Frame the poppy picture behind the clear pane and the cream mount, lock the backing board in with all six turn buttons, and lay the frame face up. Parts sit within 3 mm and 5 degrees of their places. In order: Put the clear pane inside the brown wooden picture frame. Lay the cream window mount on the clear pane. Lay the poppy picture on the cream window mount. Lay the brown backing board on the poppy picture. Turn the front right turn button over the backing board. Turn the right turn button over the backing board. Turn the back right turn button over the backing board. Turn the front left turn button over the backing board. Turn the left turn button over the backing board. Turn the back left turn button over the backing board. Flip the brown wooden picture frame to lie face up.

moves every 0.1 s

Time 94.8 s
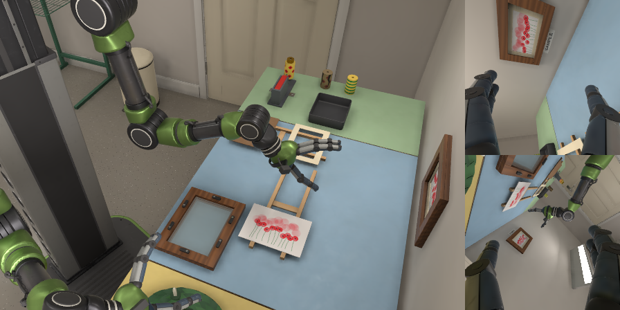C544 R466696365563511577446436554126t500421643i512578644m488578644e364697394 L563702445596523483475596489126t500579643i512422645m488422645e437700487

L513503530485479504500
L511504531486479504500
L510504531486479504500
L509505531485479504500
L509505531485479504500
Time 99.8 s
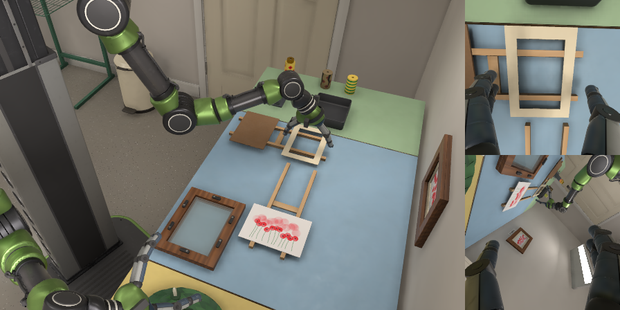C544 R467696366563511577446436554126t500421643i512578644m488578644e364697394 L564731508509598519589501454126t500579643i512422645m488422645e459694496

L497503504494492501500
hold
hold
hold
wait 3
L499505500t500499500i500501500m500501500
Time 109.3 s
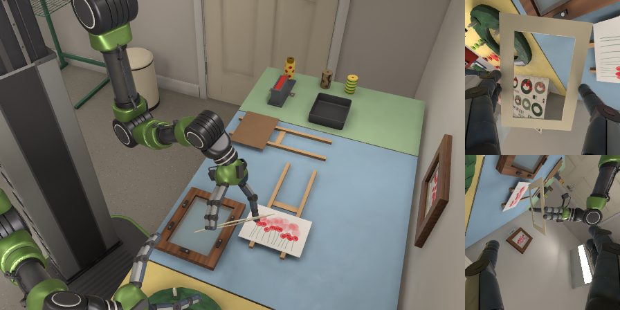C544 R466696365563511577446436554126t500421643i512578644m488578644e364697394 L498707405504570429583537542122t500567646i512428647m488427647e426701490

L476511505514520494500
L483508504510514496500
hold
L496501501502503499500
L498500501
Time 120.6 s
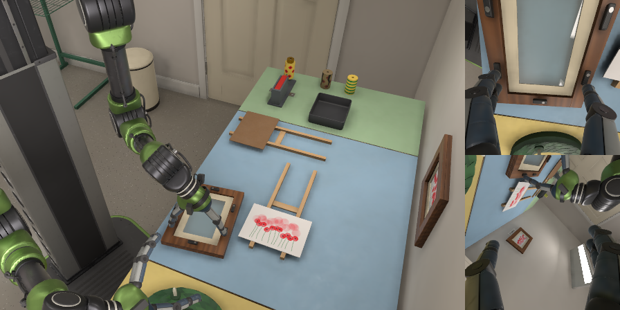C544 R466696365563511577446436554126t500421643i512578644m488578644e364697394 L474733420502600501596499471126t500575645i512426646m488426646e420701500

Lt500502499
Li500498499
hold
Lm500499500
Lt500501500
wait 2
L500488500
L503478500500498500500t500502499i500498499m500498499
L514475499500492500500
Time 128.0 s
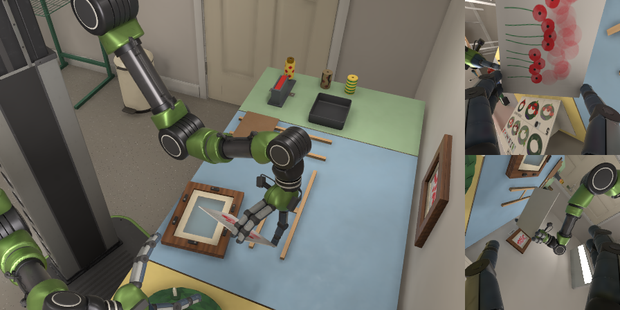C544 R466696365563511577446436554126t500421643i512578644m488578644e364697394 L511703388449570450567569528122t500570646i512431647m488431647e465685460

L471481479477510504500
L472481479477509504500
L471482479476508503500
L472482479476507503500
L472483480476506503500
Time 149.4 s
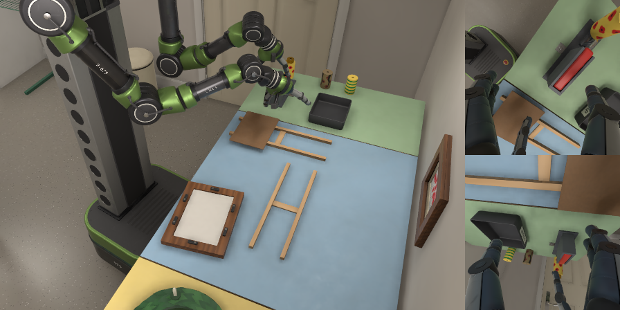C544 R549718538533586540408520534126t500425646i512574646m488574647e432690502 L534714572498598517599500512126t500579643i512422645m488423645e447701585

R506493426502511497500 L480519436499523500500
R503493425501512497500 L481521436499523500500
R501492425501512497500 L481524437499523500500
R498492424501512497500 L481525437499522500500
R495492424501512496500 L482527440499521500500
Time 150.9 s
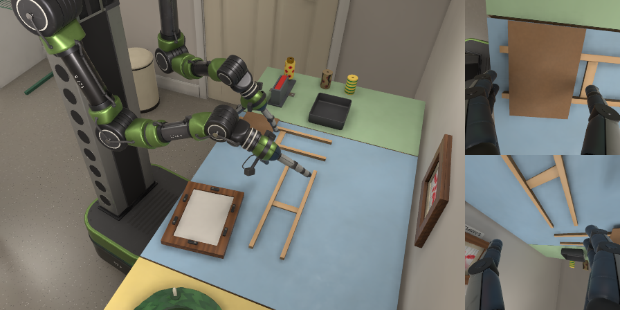C544 R536708450560577519438530573126t500425646i512574646m488574647e415697482 L521732528507599516591500459126t500579643i512422645m488423645e446701590

R462489435499513497500
R459488437499513496500
R457487439499513496500
R454487441498513496500
R451487443498513496500
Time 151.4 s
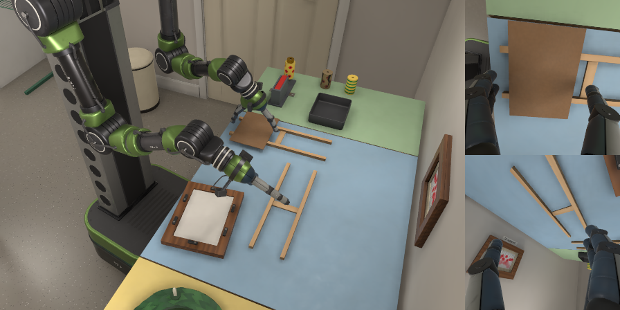C544 R519703425567574507454533582126t500425646i512574646m488574647e407699480 L521732528507599516591500459126t500579643i512422645m488423645e446701590

R448487446497513496500
R447486449498514496500
R444486451497514497500
R442486453497514497500
R440485457497514497500
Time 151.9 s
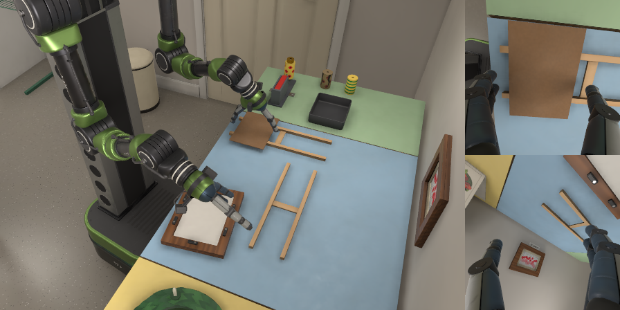C544 R497698404570571492471538588126t500425646i512574646m488574647e399700482 L521732528507599516591500459126t500579643i512422645m488423645e446701590

R439485460497514497500
R438484463497514497500
R439485467496513497500
R447487474497511498500
R458490482497509498500
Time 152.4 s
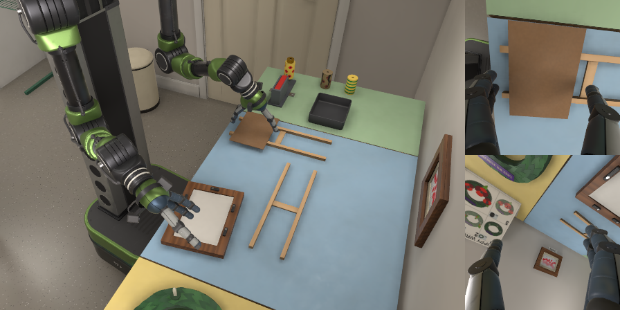C544 R473692390571567477489543590126t500425646i512574646m488574647e393701485 L520732528507599516591500459126t500579643i512422645m488423645e446701590

R474493489498506499500
hold
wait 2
R499499501
hold
hold
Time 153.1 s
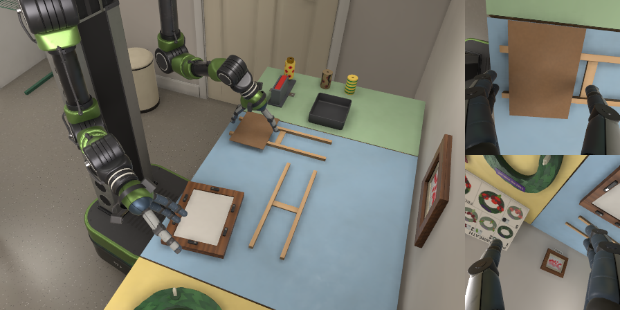C544 R467690387570566472494544589126t500425646i512574646m488574647e392701487 L521732528507599516591500459126t500579643i512422645m488423645e446701590

hold
R500499502 L500500501
L501500502
hold
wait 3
L499507500501500499500t500499500i500501500m500501500
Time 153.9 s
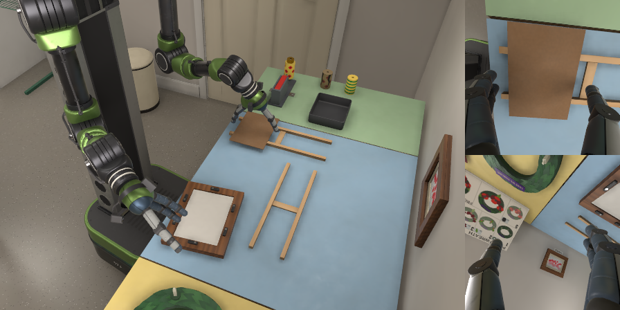C544 R467690387570566472494544589126t500425646i512574646m488574647e392701487 L521732529507599516591500459126t500579643i512422645m488423645e446701590

L499514500
L499518500
L500517500t500496502i500504502m500503502
L500513500t500497502
L500508501t500497502m500504502
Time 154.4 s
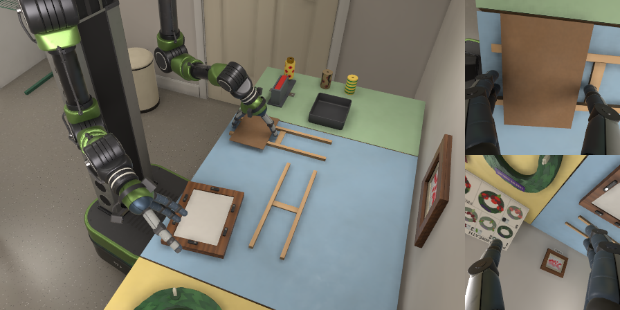C544 R467690387570566472494544589126t500425646i512574646m488574647e392701487 L521738528508598517591500459126t500576645i512425646m488425646e445701591

Lt500494501i500506501m500505501
Lt500495500m500505500
Lt500496500i500505500m500504500
Lt500499501i500501501m500500501
Lt500494503i500504502m500503502
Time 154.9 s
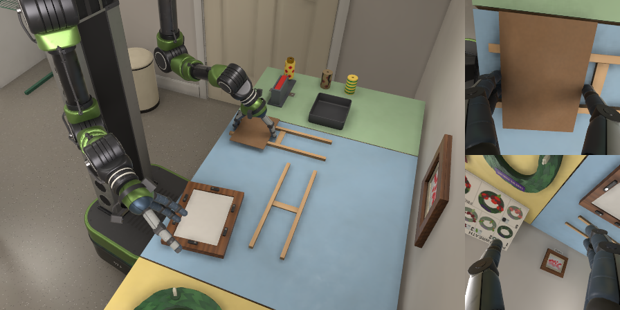C544 R467690387570566472494544589126t500425646i512574646m488574647e392701487 L521739529508598517591500459126t500572645i512430646m488429647e445701591

Lt500489504i500508503m500507503
Lt500488504m500509503
Lt500489503i500509502
Lm500508502
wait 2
L499488499
L497476496
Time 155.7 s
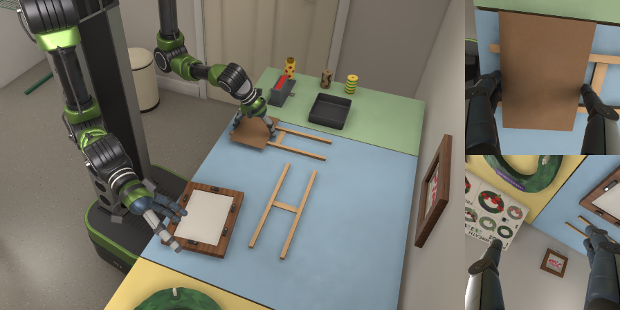C544 R467690387570566472494544589126t500425646i512574646m488574647e392701487 L521737528508598516591500459123t500571646i512430647m488430647e445701591

L492470480498499500500
L484472463497499501500
L478480447497498501500
L474487438496498502500
L472492434496497502500
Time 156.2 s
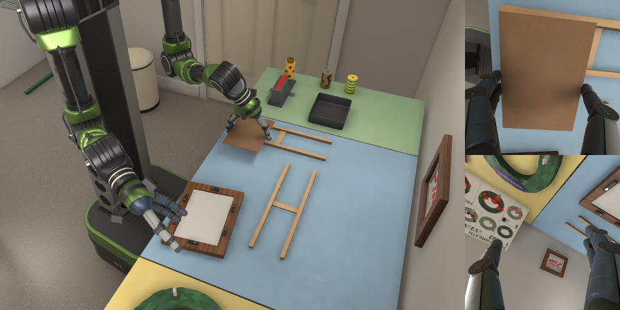C544 R467690387570566472494544589126t500425646i512574646m488574647e392701487 L514729511506599513592499461123t500571646i512430647m488430647e452701583

L471494432495497502500
L470495432495497502500
L470496432495497502500
L471496432496498502500
L471496432496498502500
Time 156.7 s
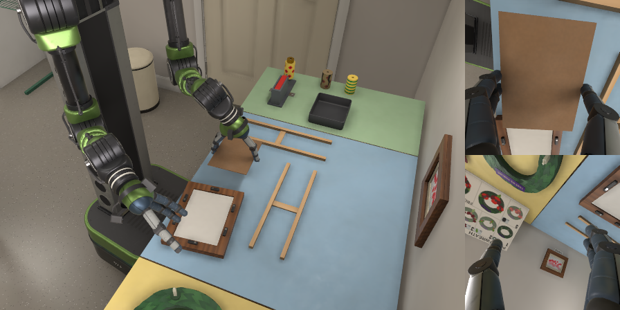C544 R467690387570566472494544589126t500425646i512574646m488574647e392701487 L501727484504600508593499464123t500571646i512430647m488430647e458699566

L471495432495498501500
L471495432495497501500
L471495432495497502500
L471495432495497502500
L471495433495498502500
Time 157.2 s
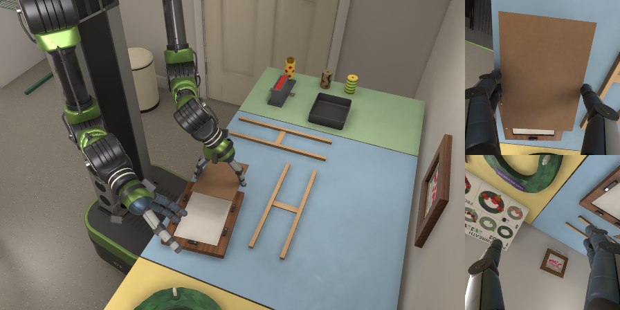C544 R467690387570566472494544589126t500425646i512574646m488574647e392701487 L490726459502600503595499468123t500571646i512430647m488430647e458693546

L471495433495498501500
L472495434495498501500
L473496438495498501500
L480503454497498501500
L487509472500498500500
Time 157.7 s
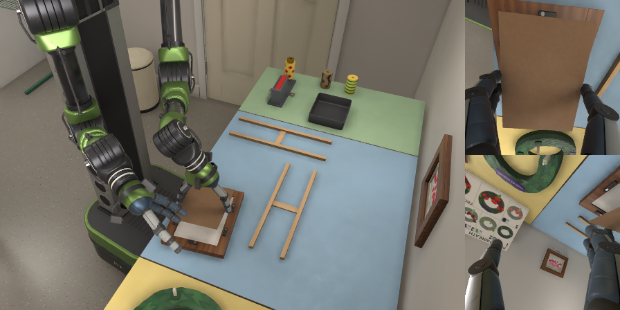C544 R467691387570566472494544590126t500425646i512574646m488574647e392701487 L478726432500600498596500471123t500571646i512430647m488430647e456681526

L494510488501499500500
hold
L499502500
hold
hold
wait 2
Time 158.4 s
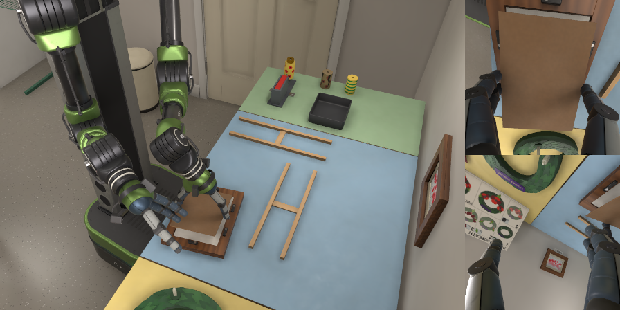C544 R467690387570566472494544590126t500425646i512574646m488574647e392701487 L477728430500600499596500471123t500571646i512430647m488430647e455679522

L500505504502500499500
L501509507503500498500
L501512508503500498500
L501512507503500499500
L501511506
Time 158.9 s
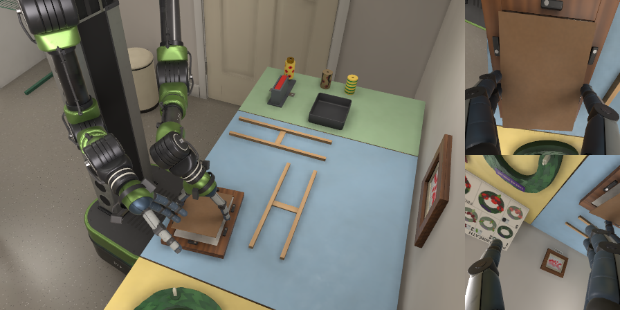C544 R467690387570566472494544589126t500425646i512574646m488574647e392701487 L478732432502600503596499471123t500571646i512430647m488430647e455679523

L501509504t500492502i500507502m500506501
L501506503t500497501i500502501m500502501
L500504502t500501500i500499500m500499500
L500502502t500502500i500498500m500498500
Lt500503500i500497500m500497500
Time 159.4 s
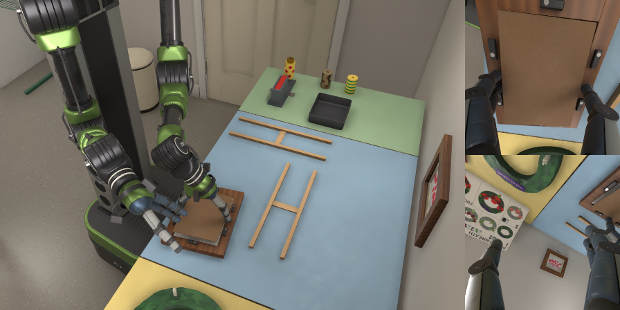C544 R467690387570566472494544589126t500425646i512574646m488574647e392701487 L478735433502600503596499471126t500573646i512428647m488428647e455679523

Lt500503499i500496499m500497499
Lt500503499
Li500498499m500499499
Lt500502499m500499499
Lm500499499
hold
Lm500499500
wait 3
L500491501
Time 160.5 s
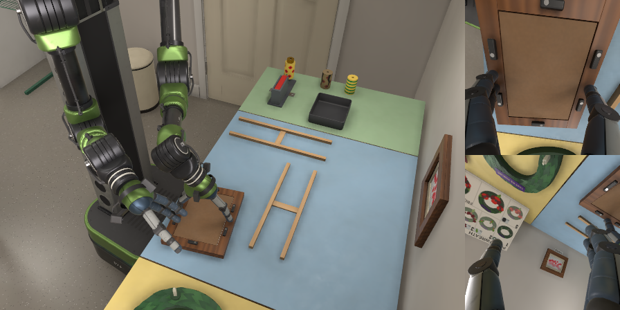C544 R467690387570566472494544589126t500425646i512574646m488574647e392701487 L478735433502600503596499471126t500577644i512424646m488424646e455679523

L500484501
L500479501
L500479501
L499485502
hold
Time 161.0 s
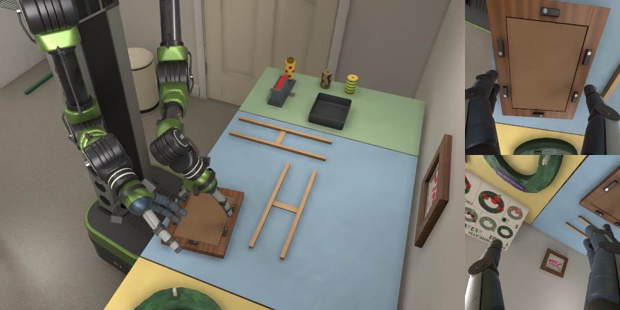C544 R467690387570566472494544589126t500425646i512574646m488574647e392701487 L478728433502600503596499471126t500577644i512424646m488424646e455679523

hold
L500498501
hold
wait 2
B500499500
B499493500
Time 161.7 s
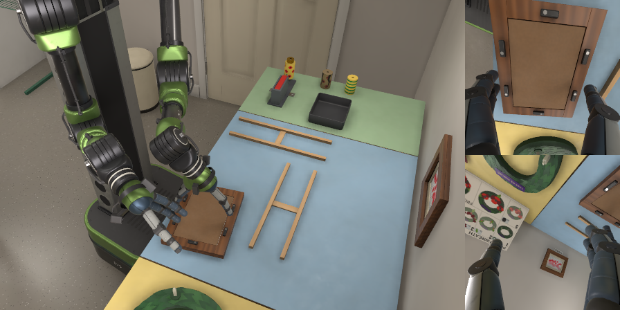C544 R467690387570566472494544589126t500425646i512574646m488574647e392701487 L478728433502600503596499471126t500577644i512424646m488424646e455679522

B497481500
B494467500
B493456500
B492449500
L498500499 B492448500
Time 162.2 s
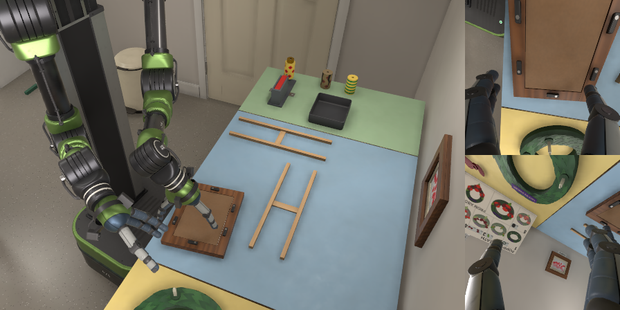C544 R454690374570566472494544589126t500425646i512574646m488574647e379701474 L465727420502600503596499471126t500577644i512424646m488424646e442679509

B492451500
B493459500
B495470500
B497484500
hold
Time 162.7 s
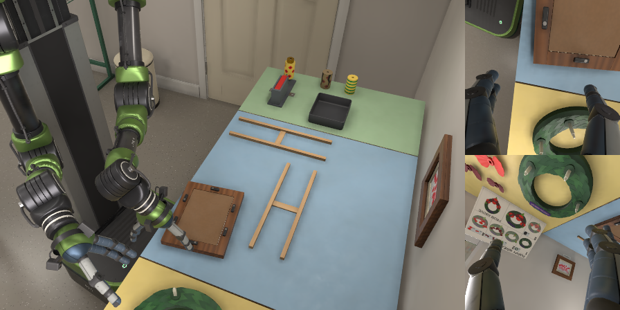C544 R440691359570566472494544590126t500425646i512574646m488574647e366701460 L452728405502600503596499471126t500577644i512424646m488424646e429679495

hold
hold
hold
hold
hold
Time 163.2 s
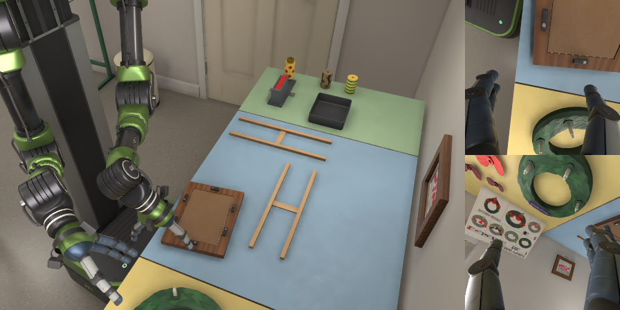C544 R441691360570566472494544589126t500425646i512574646m488574647e366701460 L452728406502600503596499471126t500577644i512424646m488424646e429679495

hold
hold
hold
hold
hold
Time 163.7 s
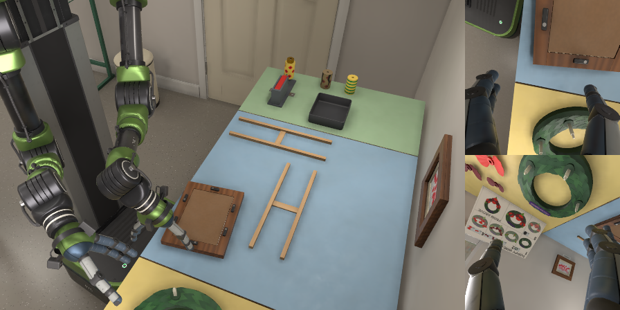C544 R441690360570566472494544589126t500425646i512574646m488574647e366701460 L452728406502600503596499471126t500577644i512424646m488424646e429679495

L507495507497498499500m500501500
R500500503 L516491515493496498500t500497501i500503501m500504501
R503504510501498501500 L528488526488494497500t500498501i500502501m500502501
R507510520502496502500 L537486534484492496500t500496501i500503501m500503501
R512517532503493503500 L543487540482490495500t500500501i500500501m500499500
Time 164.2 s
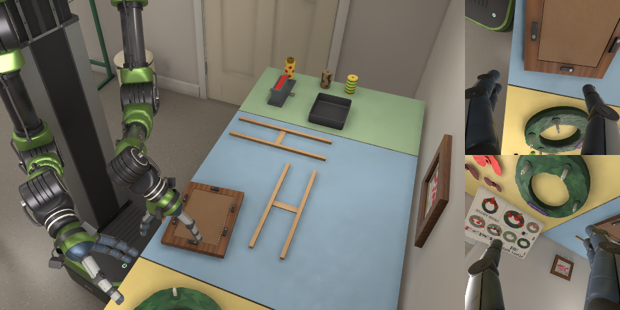C544 R441691361570566473493544590126t500425646i512574646m488574647e365701461 L457725410504600495597495476126t500575645i512426646m488426646e431685504

R516524541504490504500 L546489542481489495500t500501500
R519529549505488505500 L548493543480489495500i500499500m500499500
R520532552506487505500 L549497543479489496500
R520533554506487506500 L549501543479489496500
R521533554507487506500 L548505543479490496500
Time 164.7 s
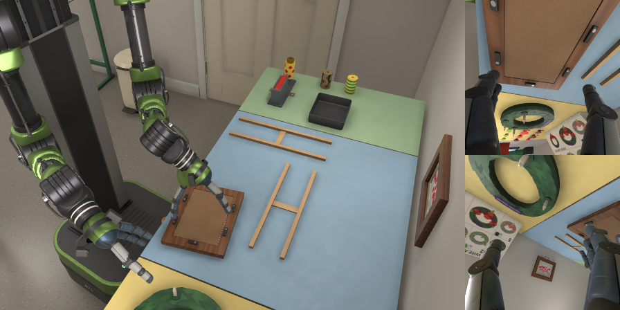C544 R449703380568572489476536590126t500425646i512574646m488574647e361701468 L479722426512594467599485495126t500575645i512426647m488426647e433696526

R521533554506487506500 L546510542480490496500
R521534555507487505500 L543513539481491497500
R521534555506487505500 L536513533484492497500
R521534554507487505500 L528512526487494498500
R520533553506487506500 L517511516
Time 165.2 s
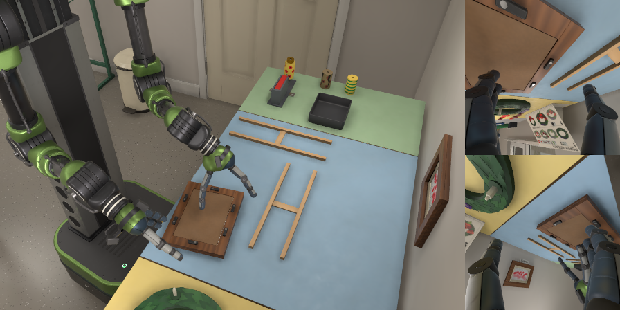C544 R458717401563578507458526587126t500425646i512574646m488574647e356701471 L496726440520582447598483510126t500575645i512426647m488426647e431700544

R519530549506488505500 L509510508496498499500
R516525541505490504500 L503510503
R512520532504492503500 L500510501
R507516520 L499511501
R505513510 L499511501
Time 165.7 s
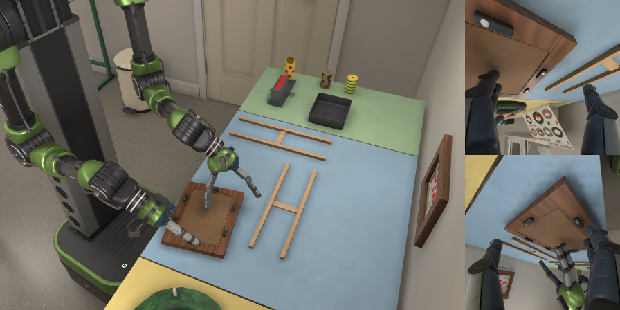C544 R465728417556580520446518582126t500425646i512574646m488574647e355700471 L498731441521580444598483513126t500575645i512426647m488426647e430700546

R507510504
R511506501 L499507501i500501500
R514502499
R515500498
R514500495
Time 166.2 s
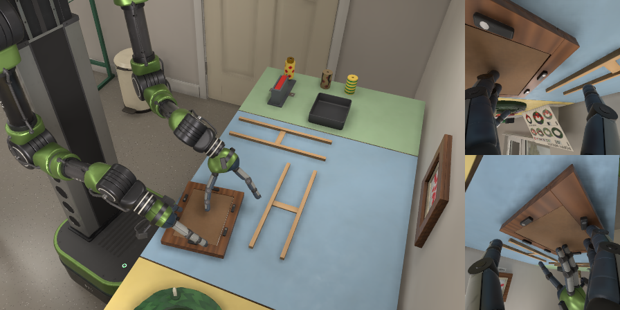C544 R468730418556580521445517582126t500425646i512575646m488574647e358701469 L498731441520580444598485513126t500575645i512426646m488426647e431700546

R512500493i500498501
R508500490
R504499490i500496502 Li500501501
R501497493
R501495495i500495502
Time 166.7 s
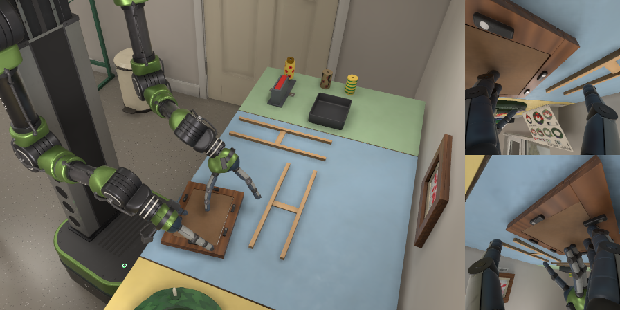C544 R472730414556580521445517582126t500425646i512576646m488574647e361701466 L499731441519580444598485513126t500575645i512426646m488426647e431700546

R504492486i500495502
R509489473
R513491462i500498501
R515495457i500501500
R515499456i500502499
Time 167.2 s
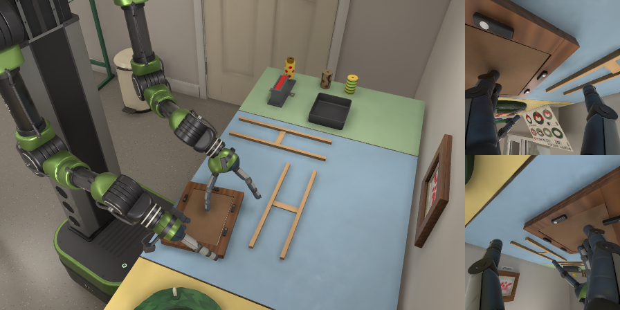C544 R476727404556580521445517582126t500425646i512572648m488574647e369701460 L499731441519580444598485513126t500575645i512426647m488426647e431700546

R514502457
R510505469
R505509484 Li500502500
R501508500
R500505510 Li500502501
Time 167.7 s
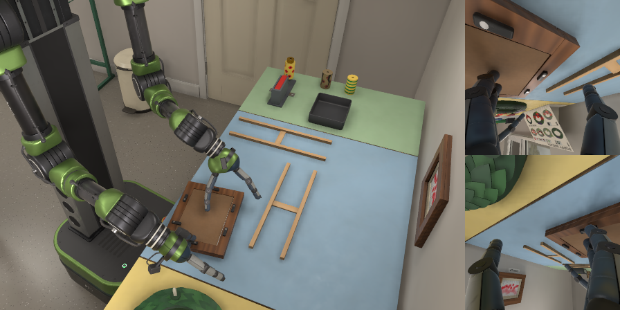C544 R479730393556580521445517582126t500425646i512574647m488574647e375700454 L498731441519580444598485513126t500575645i512426646m488426647e431700546

R501502515
R503500516
R505500515i500501500
R508500513
R510500509
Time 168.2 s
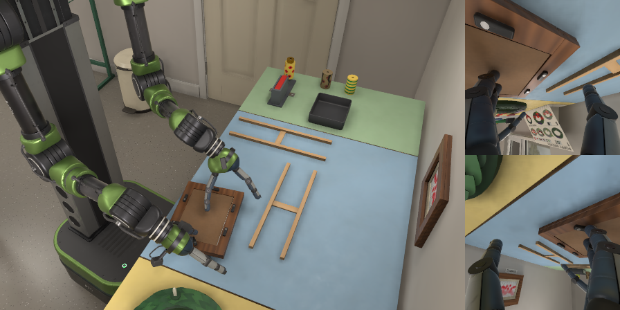C544 R480730398556580521445517582126t500425646i512574647m488574647e374700456 L498731441519580444598485513126t500575645i512426647m488426647e431700546

R510500505
R506498501
R505496501
R516492502
R532489504i500498501
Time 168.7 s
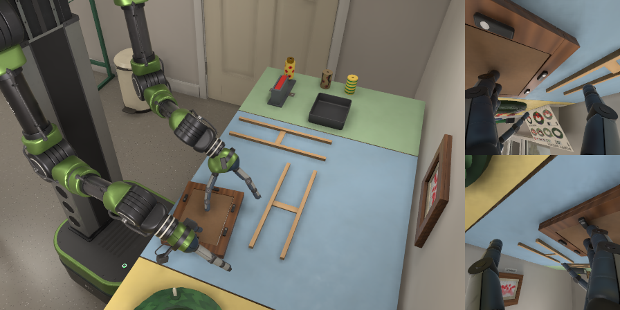C544 R484729399556580521445517582126t500425646i512576646m488574647e376700455 L498731441519580444598485513126t500575645i512426647m488426647e431700546

R544491505
R550495505i500499500
R551499505
R549501505
R535505504
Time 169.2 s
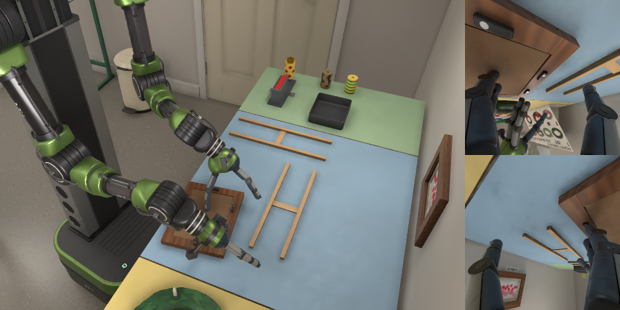C544 R501727400556580521445517582126t500425646i512574647m488574647e389696449 L499731441519580444598485513126t500575645i512426647m488426647e431700546

R518509503
R501508502
R490505501 Li500503501
R485502501
R484500502
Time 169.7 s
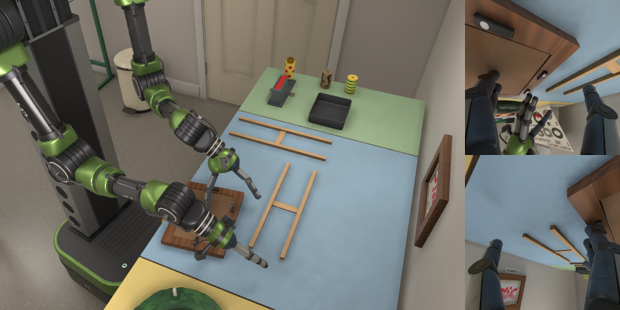C544 R505730401556580521445517582126t500425646i512573647m488574647e390696448 L498731441519580444598485513126t500575645i512426647m488426647e430700546

R485500506
R487500508
R491501510i500502499
R496500510i500504499
R498499508
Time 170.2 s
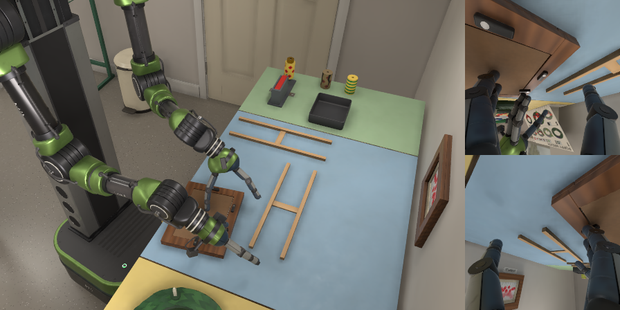C544 R501730404556580521445517582126t500425646i512570648m488574647e386697451 L498731441519580444598485513126t500575645i512426646m488426647e430700546

R499497504i500506498
Ri500507498
R500498501i500507497
hold
hold
